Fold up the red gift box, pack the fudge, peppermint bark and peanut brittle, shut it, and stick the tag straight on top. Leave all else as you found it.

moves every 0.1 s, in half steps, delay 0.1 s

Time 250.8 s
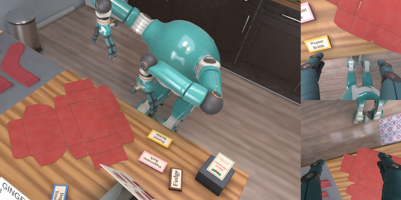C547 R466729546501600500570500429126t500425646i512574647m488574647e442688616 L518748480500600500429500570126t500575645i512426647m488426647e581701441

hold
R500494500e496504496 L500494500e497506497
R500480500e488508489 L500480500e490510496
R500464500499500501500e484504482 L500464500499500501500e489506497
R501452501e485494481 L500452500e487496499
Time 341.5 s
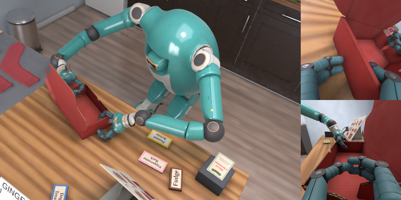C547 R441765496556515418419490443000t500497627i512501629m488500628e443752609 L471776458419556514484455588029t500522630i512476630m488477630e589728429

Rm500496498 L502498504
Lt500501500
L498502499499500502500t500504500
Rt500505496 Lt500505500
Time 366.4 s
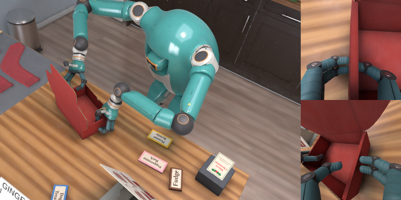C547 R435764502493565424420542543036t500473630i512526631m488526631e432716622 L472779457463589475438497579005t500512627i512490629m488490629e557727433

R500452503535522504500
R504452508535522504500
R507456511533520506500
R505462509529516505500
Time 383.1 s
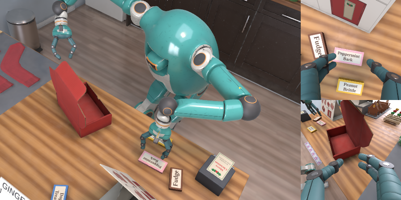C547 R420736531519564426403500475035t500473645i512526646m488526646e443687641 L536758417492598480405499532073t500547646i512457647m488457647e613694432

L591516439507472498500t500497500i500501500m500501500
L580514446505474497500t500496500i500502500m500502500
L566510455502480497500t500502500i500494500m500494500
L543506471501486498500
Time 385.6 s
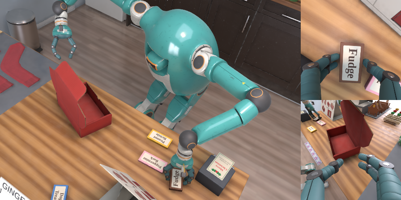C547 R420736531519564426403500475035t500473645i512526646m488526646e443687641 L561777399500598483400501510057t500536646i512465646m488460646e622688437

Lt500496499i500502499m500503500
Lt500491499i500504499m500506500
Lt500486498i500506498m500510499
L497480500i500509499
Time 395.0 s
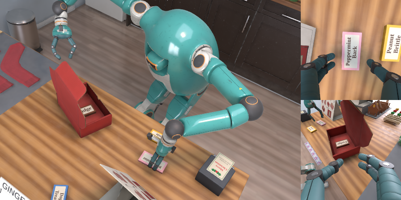C547 R420736531519565426403500475035t500473645i512526646m488526646e443687641 L539770416488599506547500588077t500548645i512454647m488453646e616695433

L499548502
L500532500
hold
hold
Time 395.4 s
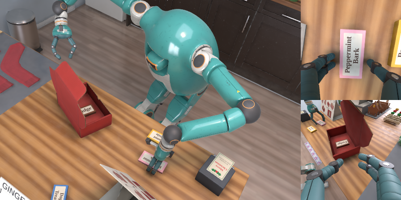C547 R421736531519564426403500475035t500473645i512526646m488526646e443687641 L539778416488599505547501588077t500548645i512454647m488455646e615698432

L502504501
Lt500496500i500504500m500505501
Li500505500m500506501
Lt500496500
Lt500495500i500505500
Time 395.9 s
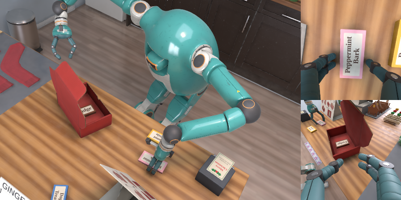C547 R420736531519565426403500475035t500473645i512526646m488526646e443687641 L539778416488599505547502588072t500545645i512457647m488455646e615698432

Lt500495500i500505500
Lt500495500i500505500m500505500
Lt500495500i500505500m500501500
Lt500495500i500505500
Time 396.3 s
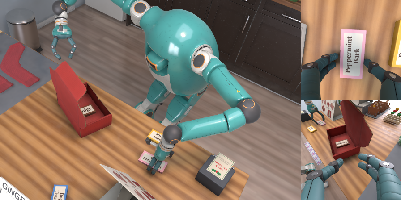C547 R420736531519565426403500475035t500473645i512526646m488526646e443687641 L539778416488599505547502588064t500540645i512462647m488456646e615698432

Lt500495500i500505500
Lt500499500i500501500
Lt500497499i500503499m500505500
Lt500492499i500507499m500508500
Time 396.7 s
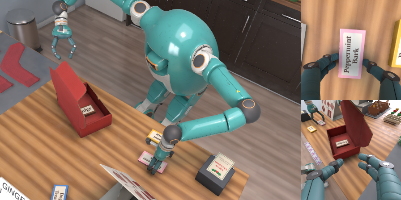C547 R420736531519564426403500475035t500473645i512526646m488526646e443687641 L539778416488599505547502588060t500537646i512464647m488455646e615698432

L502496501t500489498i500509498m500511500
L502456501
L499412502503498500500t500489498i500512498m500508500
L490392510502486501500t500489498i500514498m500505500
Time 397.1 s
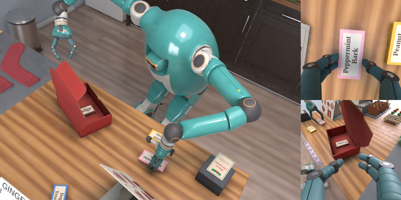C547 R420736531519565426403500475035t500473645i512526646m488526646e443687641 L539772416488599506547501588054t500534645i512464646m488463646e615697432

L476398521502472501500
L449430542500464500500
L427464560499462502500
L417488567500464503500
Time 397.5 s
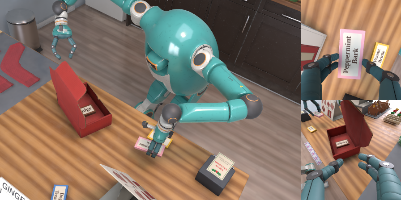C547 R421736531519565426403500476035t500473645i512526646m488526646e443687641 L531754423486599503527501596053t500534645i512465647m488463646e614693432

L414496570500464503500e420544473
L413500572500462503500e409540477
L413500572500462503500
L413502572500462503500
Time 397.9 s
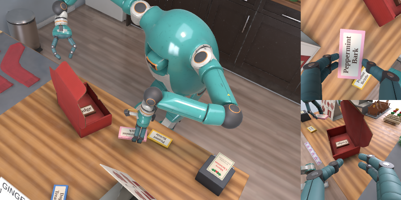C547 R420736531519565426403500476035t500473645i512526646m488526646e443687641 L512753438483599499500501600053t500534645i512465647m488463646e597702427

L414500570500462503500
L414502570500462503500
L414502570500462503500
L415502573500462503500
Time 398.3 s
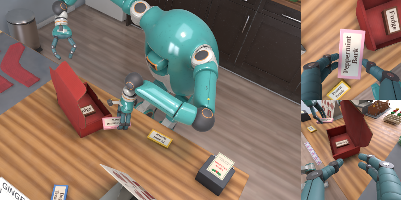C547 R420736531519565426403500476035t500473645i512526646m488526646e443687641 L493753453483598494472501596053t500534645i512465647m488463647e573709426

L418500575500462503500
L423500579500464503500
L424500583500466503500
L429502587500480503500
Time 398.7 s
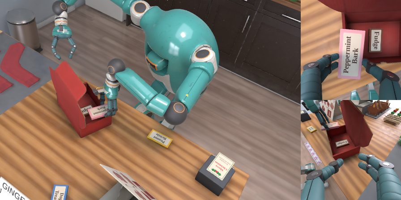C547 R420736531519565426403500476035t500473645i512526646m488526646e443687641 L475754470484598489447501585053t500534645i512465647m488463647e548712434

L433502585
L446500572
L461498553
L479500530
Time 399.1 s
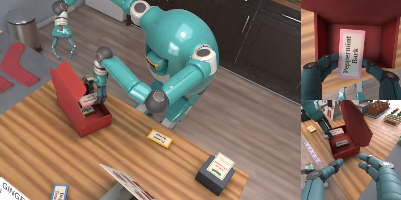C547 R420736531519565426403500475035t500473645i512526646m488526646e443687641 L462754487484598488442500582053t500534645i512465647m488463647e530712447

hold
hold
hold
L483514486501498498500
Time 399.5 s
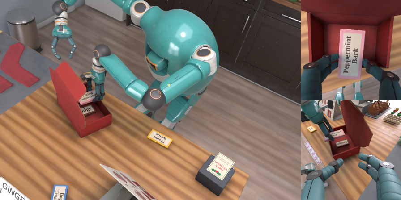C547 R420736531519565426403500475035t500473645i512526646m488526646e443687641 L460754489483598488442500582053t500534645i512465647m488463647e526712450

L467532474502498497500
L466546476504500495500
L472550481504500495500
L481556485504500495500
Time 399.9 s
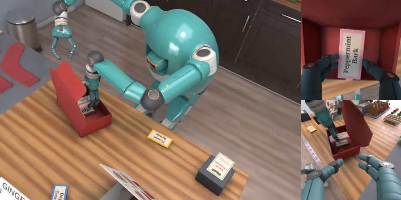C547 R420736531519565426403500476035t500473645i512526646m488526646e443687641 L454761484486599490442500581053t500534645i512465647m488463647e525714451

L487556490504500495500
L494540495
L497522500
L500514500
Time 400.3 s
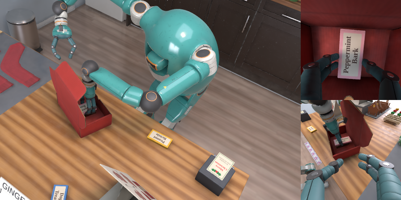C547 R420736531519565426403500475035t500473645i512526646m488526646e443687641 L452771482489599492442500581053t500534645i512465647m488463647e525719453

L500512500
hold
L500502500
hold
hold
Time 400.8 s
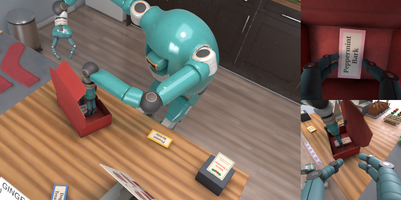C547 R420736531519565426403500476035t500473645i512526646m488526646e443687641 L452773483489599492442500581054t500535645i512465647m488463647e525720453

Lt500494499i500507499m500502499
Lt500499500i500500501m500500501
Lt500502500i500498500m500498500
Lt500503500i500497500m500497500
Lt500504500i500497500m500496500
Lt500509500i500493500m500492500
Lt500510500i500492500
Lm500496500
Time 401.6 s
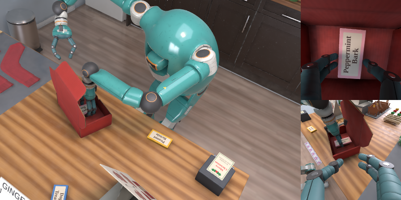C547 R420736531519565426403500475035t500473645i512526646m488526646e443687641 L452774482489599492442500581063t500540645i512460647m488458647e525721453

hold
Lt500501500
L508478506
L523442516
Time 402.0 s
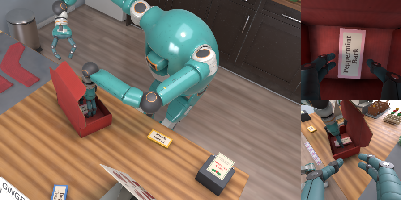C547 R420736531519565426403500475035t500473645i512526646m488526646e443687641 L452774482489599492442500581076t500547645i512454647m488455647e525721453

L540416517500508500500
L555416505500520500500
L562434480500528500500
L565464449500530500500
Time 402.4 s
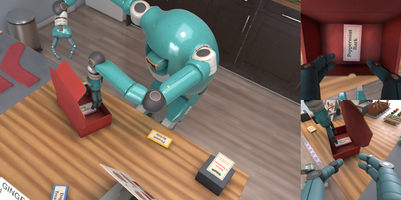C547 R420736531519564426403500475035t500473645i512526646m488526646e443687641 L460758485488599493447500585076t500547645i512454647m488455647e528714448

L565484427500532497500
L564496418500532497500
L571500426501530498500
L580504441500530500500
